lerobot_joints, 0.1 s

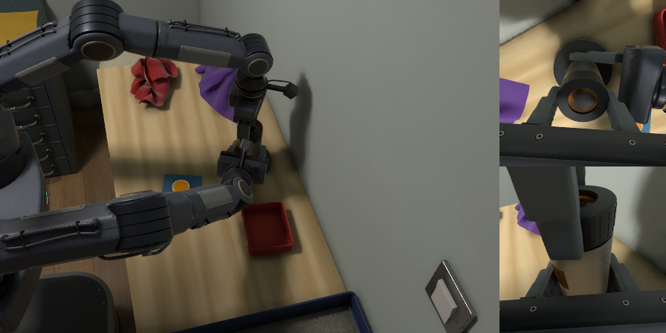R joints -3 83 18 60 69 29 46, 649 169 863, 32 88 -34, 94 -34 0, 60. L joints -23 65 -42 52 18 71 151, 643 162 939, 0 0 -100, -42 -91 0, 59. Torso joints 539. Base. Camera 455 -733 1917, 14 62 -77, 99 -16 5
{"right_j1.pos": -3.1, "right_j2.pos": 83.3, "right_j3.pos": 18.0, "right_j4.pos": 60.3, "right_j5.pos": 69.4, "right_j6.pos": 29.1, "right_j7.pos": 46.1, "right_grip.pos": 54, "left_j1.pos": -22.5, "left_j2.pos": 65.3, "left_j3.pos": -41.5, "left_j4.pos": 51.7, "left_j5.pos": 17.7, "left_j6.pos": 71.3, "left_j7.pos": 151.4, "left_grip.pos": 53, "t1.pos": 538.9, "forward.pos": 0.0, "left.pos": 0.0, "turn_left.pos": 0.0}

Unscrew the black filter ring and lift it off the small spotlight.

{"right_j1.pos": -2.9, "right_j2.pos": 83.3, "right_j3.pos": 18.3, "right_j4.pos": 60.5, "right_j5.pos": 69.6, "right_j6.pos": 28.9, "right_j7.pos": 45.5, "right_grip.pos": 45, "left_j1.pos": -22.0, "left_j2.pos": 64.9, "left_j3.pos": -39.5, "left_j4.pos": 51.2, "left_j5.pos": 15.8, "left_j6.pos": 71.5, "left_j7.pos": 142.3, "left_grip.pos": 67, "t1.pos": 539.0, "forward.pos": 0.0, "left.pos": 0.0, "turn_left.pos": 0.0}
